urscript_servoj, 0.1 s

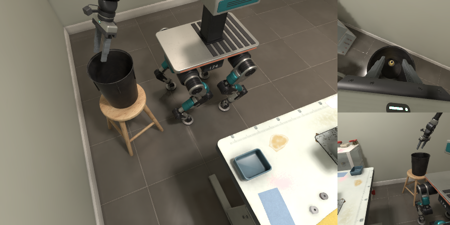R joints 14 52 25 108 61 -11 97, 613 83 806, 47 13 -87, 27 -96 0, 64. Torso joints 207. Camera 539 835 1435, -15 -47 -87, -93 36 -3
servoj([0.2479, 0.9057, 0.4314, 1.8792, 1.0714, -0.1998, 1.7004])
rq_move(127)
set_torso([0.207])

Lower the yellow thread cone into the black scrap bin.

servoj([0.2336, 0.8401, 0.4036, 1.9202, 1.1155, -0.1667, 1.6854])
